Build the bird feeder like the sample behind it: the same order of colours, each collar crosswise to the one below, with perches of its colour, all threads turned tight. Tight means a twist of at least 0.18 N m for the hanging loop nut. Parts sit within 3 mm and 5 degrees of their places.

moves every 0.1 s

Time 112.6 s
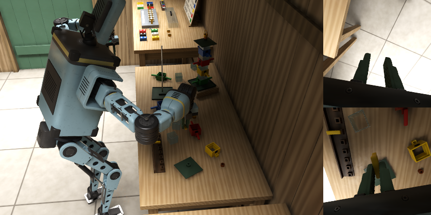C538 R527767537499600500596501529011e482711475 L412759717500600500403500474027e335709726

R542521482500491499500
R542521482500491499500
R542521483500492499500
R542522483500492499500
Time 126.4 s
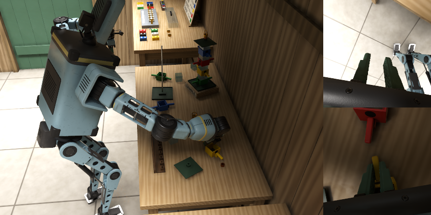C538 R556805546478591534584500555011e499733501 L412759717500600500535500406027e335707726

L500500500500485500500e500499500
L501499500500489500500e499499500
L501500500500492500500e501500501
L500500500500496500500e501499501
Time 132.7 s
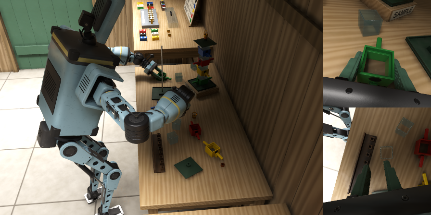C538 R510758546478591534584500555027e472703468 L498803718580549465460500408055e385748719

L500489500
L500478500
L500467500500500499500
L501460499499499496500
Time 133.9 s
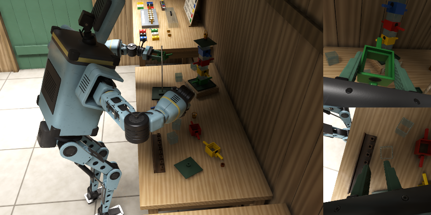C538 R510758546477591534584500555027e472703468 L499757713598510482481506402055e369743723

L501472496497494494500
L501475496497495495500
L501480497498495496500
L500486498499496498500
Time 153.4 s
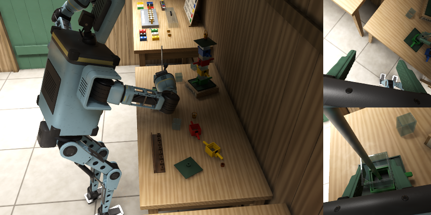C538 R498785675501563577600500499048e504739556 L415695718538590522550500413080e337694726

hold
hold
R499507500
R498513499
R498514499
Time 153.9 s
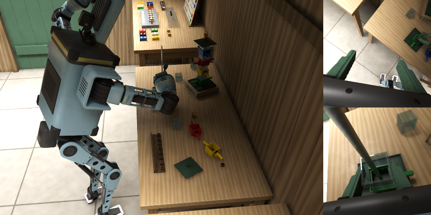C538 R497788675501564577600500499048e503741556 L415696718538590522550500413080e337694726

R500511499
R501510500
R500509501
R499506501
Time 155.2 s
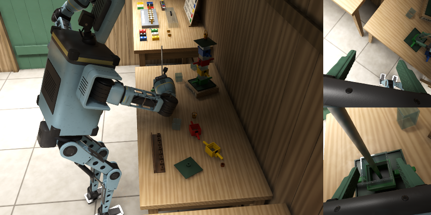C538 R497792674501564577600500499073e502743556 L415696718538590522550500413080e337694726

R499495494
R500489488
R501483478
R501479469499501500508e510488470
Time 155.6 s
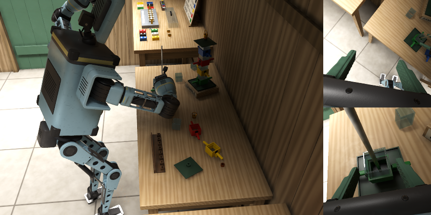C538 R497786667501564577600500499073e504741550 L415696718538590522550500413080e337694726

R507476465497504501500e510485468
R514474465495509501500e509483471
R523471466492515503500e509479478
R530470467489520505500e508475485
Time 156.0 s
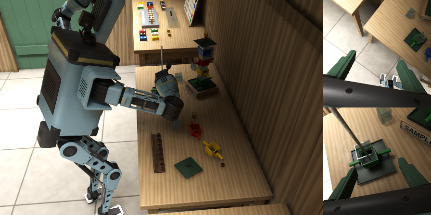C538 R505774651512571570598502481081e508734537 L415696718538590522550500413080e337694726

R534469467488522506500
R534469466488523506500
R533472463489525506500
R534473461491526505500
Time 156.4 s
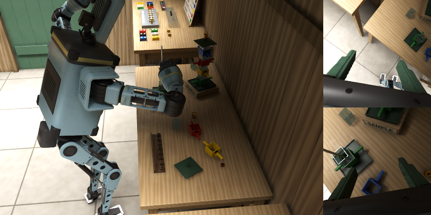C538 R519761635527582550585505447081e510723532 L415696718538590522550500413080e337694726

R534476459491527504500e503478488
R534479457492528503500e502479488
R533482455492529502500
R532485452493530501500
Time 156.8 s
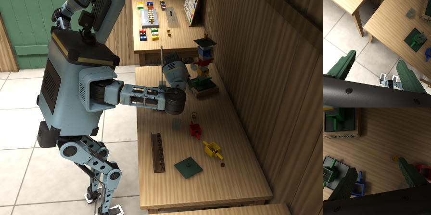C538 R534752616539588526554500416081e511715526 L415696718538590522550500413080e337694726

R531490451494530499500
R530497449494531498500
R528503448495531496500
R526508448496531495500e496499483
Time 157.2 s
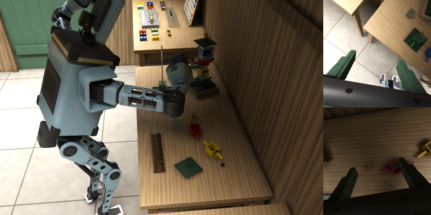C538 R546752593549587498510492401081e510713519 L415696718538590522550500413080e337694726

R523514448496531494500
R521517448496530493500
R518522449497529492500
R515525451498529491500
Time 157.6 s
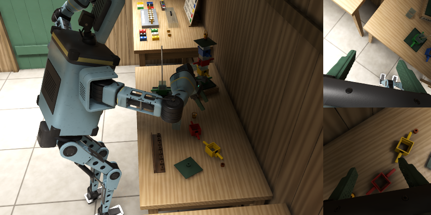C538 R555760570551581471464489407081e507716512 L415696718538590522550500413080e337694726

R512528452498528490500
R510530454498527488500
R509532455497526488500
R507533456496524489500e496512496
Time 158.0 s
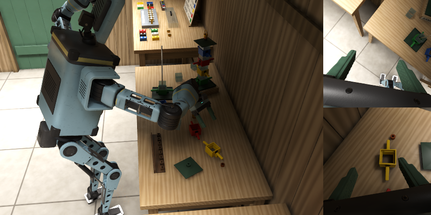C538 R559774549547571448429496430081e505722508 L415696718538590522550500413080e337694726

R505534463496520491500
R503534473497515493500
R502531486498508496500
R501524495499503499500
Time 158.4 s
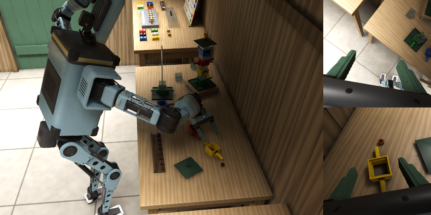C538 R560788539542565436417500445081e504728508 L415696718538590522550500413080e337694726

R500514499
R500504500500500500500
hold
hold
R502507498
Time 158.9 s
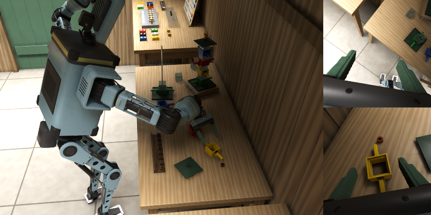C538 R560790539542564436416500445081e503730509 L415696718538590522550500413080e337694726

R505515495
R507521493
R507523492
R506522491
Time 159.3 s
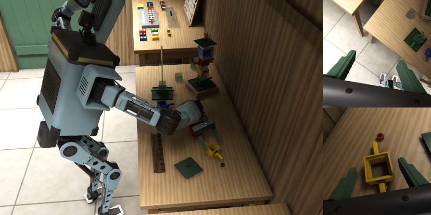C538 R563798536542565436416500445081e503733511 L415696718538590522550500413080e337694726

R506518492
R504513495
R502507497500499500460
R500503499500499500460
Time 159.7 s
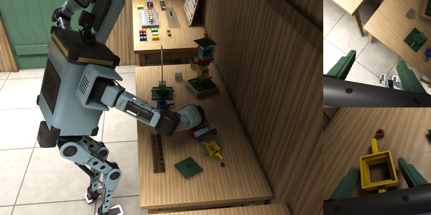C538 R565804533542564436417499445072e502735511 L415696718538590522550500413080e337694726

R500501499500500500460
R500500500500500500460
R500498500500500500490
R500489500500500500490
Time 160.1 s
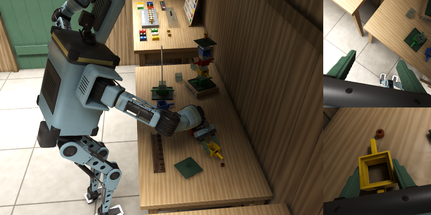C538 R565804533542564436417499444056e502735511 L415696718538590522550500413080e337694726

R500478501500500500490
R499469503500498500500e502483491
R497464507500496500500
R493465518500489500500
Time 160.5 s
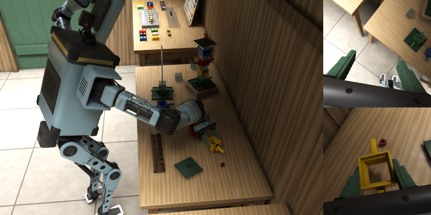C538 R564792535544565438419500442056e503729507 L415695718538590522550500413080e337694726

R488468530500482500500
R485469538500477499500
R484469543500475499500
R483469544499474500500
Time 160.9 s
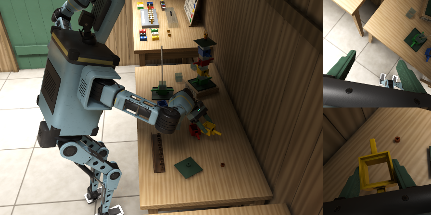C538 R558778551563564456442500419056e502724504 L415696718538590522550500413080e337694726

R483469544499474500500e503486499
R483469544500474500500
R481469545501474500500
R481469545500473500500
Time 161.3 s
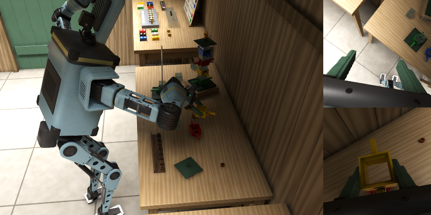C538 R550764571575564483478500402056e504719504 L415696718538590522550500413080e337694726

R481470545500473500500
R480469545500474500500
R479469545500474500500e505486507
R479469545500474500500e505484508
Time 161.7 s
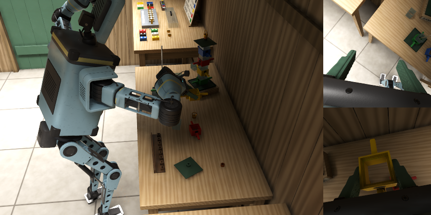C538 R541750591576564514519499402056e506714506 L415696718538590522550500413080e337694726

R478469545500474501500e505486509
R478469545501473501500e504487511
R478469544501473500500e504487512
R477468544500474500500e506486515
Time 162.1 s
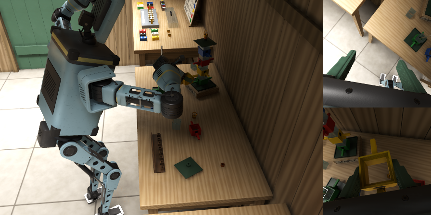C538 R532736611564564543556500417056e508707511 L415696718538590522550500413080e337694726

R476469544500474500500e506487518
R475469544500474500500e506488519
R475468543501474500500e505487520
R475470542500474501500e504486525
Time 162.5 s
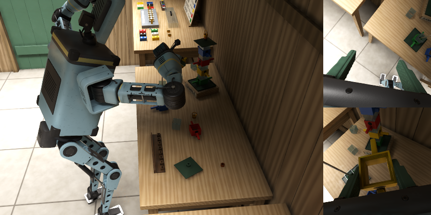C538 R521723631542564564584499445056e510702521 L415696718538590522550500413080e337694726

R475469542500474500500e504487528
R475475543501476500500e503489534
R475482543501480500500
R475485543501483500500
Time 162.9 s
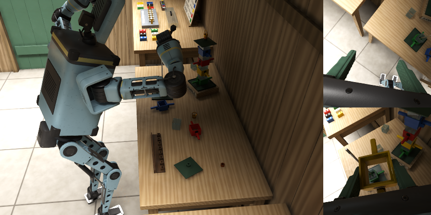C538 R510711650517564575598500478056e512697535 L415695718538590522550500413080e337694726

R475493542500486500500
R477497541500489500500
R479500539500492500500
R482501532500494500500
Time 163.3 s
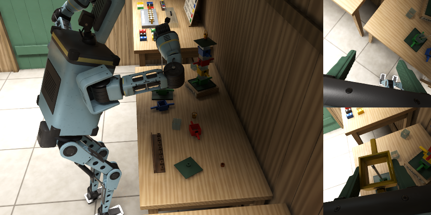C538 R500709668503565576600500496056e511696553 L415696718538590522550500413080e337694726

R486501524500495500500
R493500512
R498500503
hold
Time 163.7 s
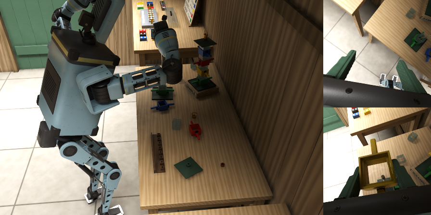C538 R497710675500565576600500500056e509696560 L415696718538590522550500413080e337694726

hold
hold
hold
R502509501e501502497
R504521501
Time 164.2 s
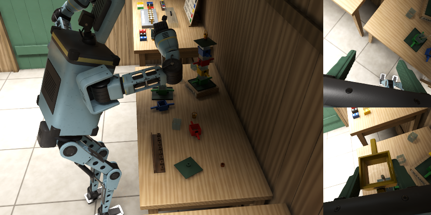C538 R497711675500565576600500500056e509696560 L415696718538590522550500413080e337694726

R504535501
R502545500
R500550500
R500551500
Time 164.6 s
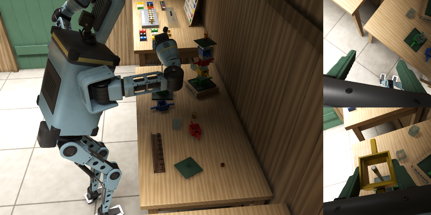C538 R498730675500565576600500500056e510707558 L415696718538590522550500413080e337694726

R500552500e500526496
R501551500e499525497
R501551500e497527498
R501551500e495528499
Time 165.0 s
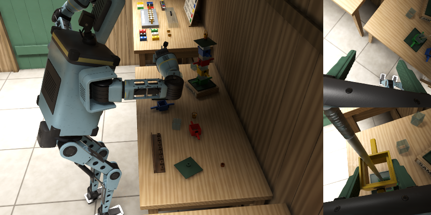C538 R498753675500565576600500501056e510719557 L415695718538590522550500413080e337694726

R500550501e495526499
R500549501
R500539500
R500525500
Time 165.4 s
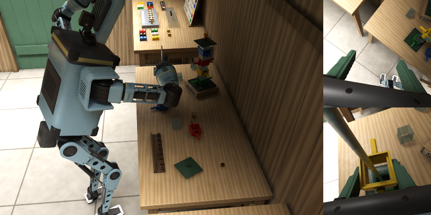C538 R498773675500565576600500501056e507730557 L415696718538590522550500413080e337694726

R500513499
hold
hold
hold
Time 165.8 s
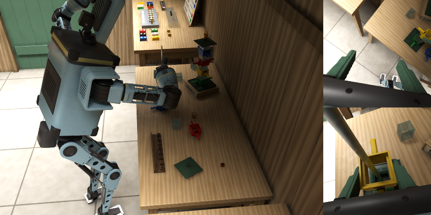C538 R498777675500565576600500501056e507732557 L415696718538590522550500413080e337694726

R499507500500501500500
R498513500
R498514499501501500500
R500510499
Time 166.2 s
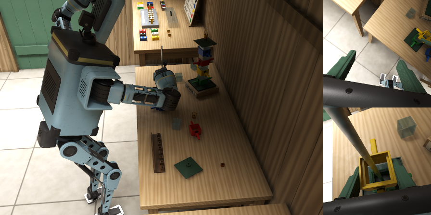C538 R497782675501564577600500499056e506735557 L415696718538590522550500413080e337694726

R500510500
R500509501
R500506501
hold
hold
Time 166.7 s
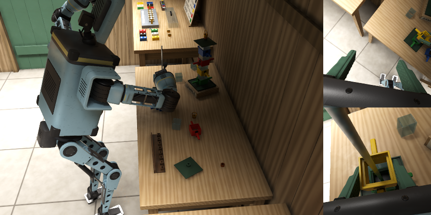C538 R497784675501564577600499500056e505737557 L415696718538590522550500413080e337694726

R500502499
R499500498499500500525
hold
R500500499
hold
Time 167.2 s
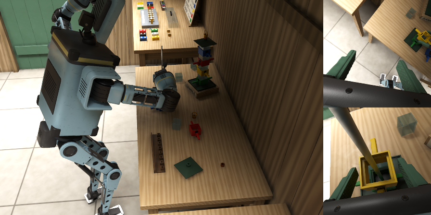C538 R497784674501565576600499500081e505736557 L415696718538590522550500413080e337694726

R500499499
R500495495
R500490488e505492488
R500484478e508489478
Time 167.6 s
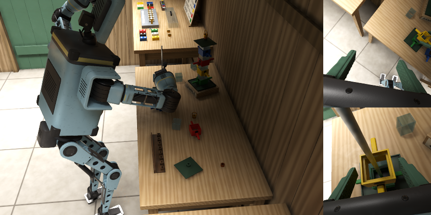C538 R497781672501565576600499499081e506735554 L415696718538590522550500413080e337694726

R501480469500500501492e508489469
R503480463501501503500e507490462
R504481460503503505500e505491456
R507486455504505508500
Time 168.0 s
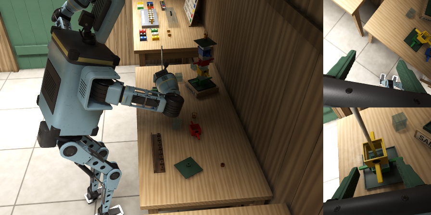C538 R498773656500563578600503497073e509731537 L415696718538590522550500413080e337694726

R511488452505506510500
R513492450505506509500
R513494449505507506500e487491443
R513498449503507504500e484488446
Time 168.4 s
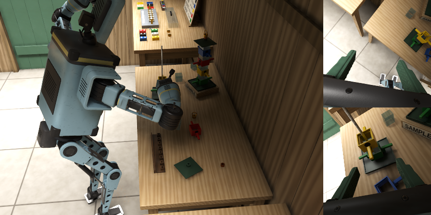C538 R503769634501557582598516488073e505728512 L415695718538590522550500413080e337694726

R514501449502507502500e481487449
R514505449500506500500
R514508449498505498500
R514511449496504496500
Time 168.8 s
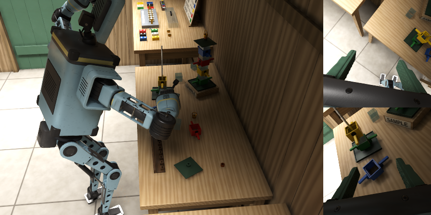C538 R509770611509556582596516478073e495722491 L415696718538590522550500413080e337694726

R514513449495502494500
R513515450494500493500
R512518453494498493500
R510522464495498494500
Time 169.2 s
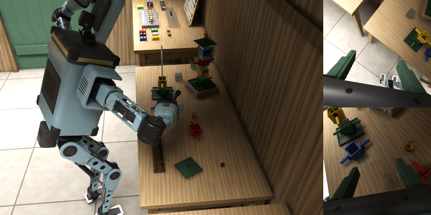C538 R514777589515562577597505477073e485715478 L415696718538590522550500413080e337694726

R507525476496499495500
R504525487
R502522495
R500513499
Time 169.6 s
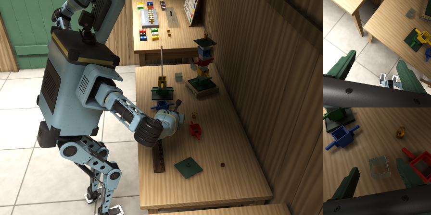C538 R516787582517564575597500478073e483716476 L415696718538590522550500413080e337694726

R500504500
hold
hold
R501507504500499500500
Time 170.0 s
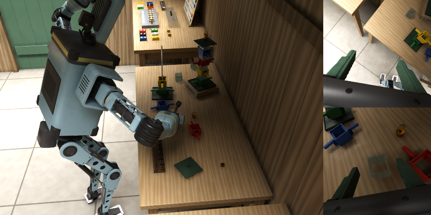C538 R516789582517564575598500478073e483717477 L415696718538590522550500413080e337694726

R502515509e510508511
R503521512499499500500e513511515
R504523513499498500500
R502523512500499500500
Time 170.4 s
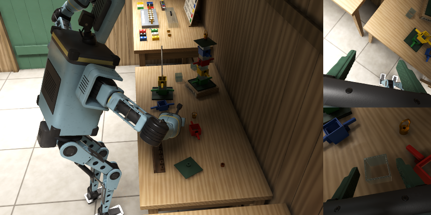C538 R517798587515565575598500480073e488721482 L415696718538590522550500413080e337694726

R502520510
R501513506
R501507503
R501503501
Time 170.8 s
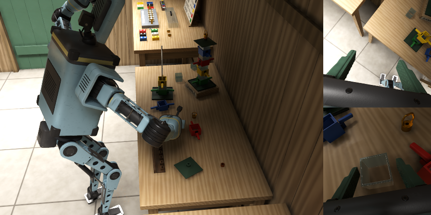C538 R518803590515564575598500480073e490726486 L415696718538590522550500413080e337694726

hold
R500500500
R500500500500500500469
hold
hold
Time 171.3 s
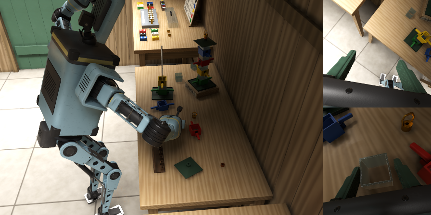C538 R518803590515564575598500480057e490726486 L415696718538590522550500413080e337694726

hold
hold
hold
R500498500
R500490500500500500490
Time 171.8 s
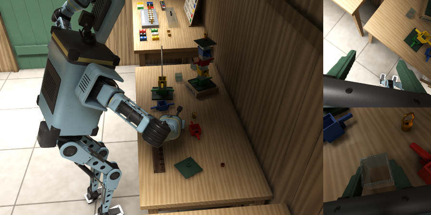C538 R518803590515564575598500480048e490726486 L415696718538590522550500413080e337694726

R499479501
R498466504500499500500
R497457508
R494456518500498500500
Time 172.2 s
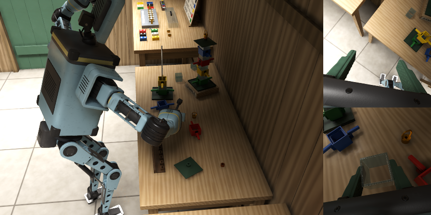C538 R517789591515564575598500481048e489721483 L415696718538590522550500413080e337694726

R493457528500497500500e511492511
R491458533500497500500
R491459533500498500500
R491460533500497500500
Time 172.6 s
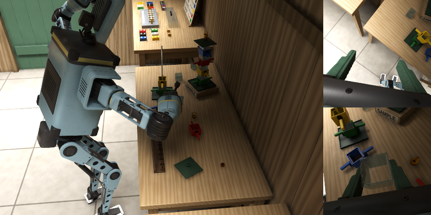C538 R514771605512564575599499484048e495719489 L415696718538590522550500413080e337694726

R491459533500497500500
R491459533500497500500
R491459533500497500500e518490529
R491459533501497500500e517488532
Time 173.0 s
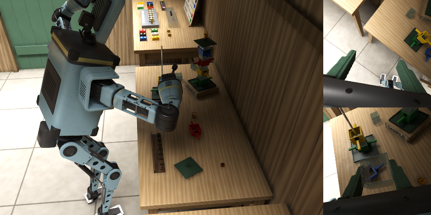C538 R510753620509565576599500489048e503716501 L415696718538590522550500413080e337694726

R491459533e516486533
R492460533500498500500
R491459533500497500500
R491459533500497500500
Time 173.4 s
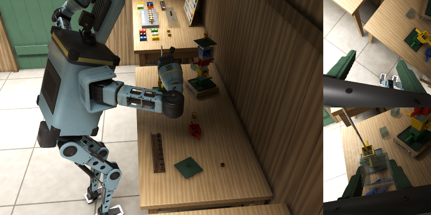C538 R507734634506564576600500493048e509710516 L415696718538590522550500413080e337694726

R491459533500497500500
R491460533500497500500
R491462534e503477538
R490468537500498500500e501479540
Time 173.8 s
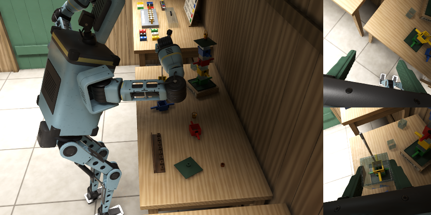C538 R503717649503565576600500496048e512701534 L415696718538590522550500413080e337694726

R490474540501498500500e498483543
R490483542501498500500e496489542
R490488541e493488543
R491497534500499500500
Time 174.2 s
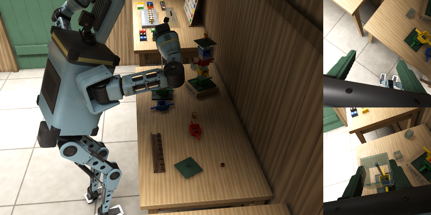C538 R499709668500564576600500499048e511694552 L415696718538590522550500413080e337694726

R493498526
R497501513
R500500504
hold
